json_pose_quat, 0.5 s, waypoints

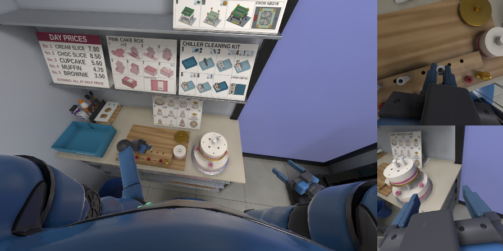R 331 -464 292, 81 42 -41, 46 -89 1, 94. L 475 315 126, 43 -25 -87, -51 -86 0, 17. Base. Camera 103 5 940, 58 4 -82, 7 -100 0
{"right": {"position": [0.331, -0.464, 0.292], "rotation": [0.126, -0.814, -0.199, -0.531], "gripper": 0.094}, "left": {"position": [0.475, 0.315, 0.126], "rotation": [0.067, 0.932, -0.256, 0.249], "gripper": 0.017}, "base": [0.000, 0.000, 0.000]}

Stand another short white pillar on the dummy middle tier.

{"right": {"position": [0.331, -0.464, 0.291]}, "left": {"position": [0.493, 0.149, 0.222], "rotation": [0.130, 0.836, -0.483, 0.226], "gripper": 0.000}}
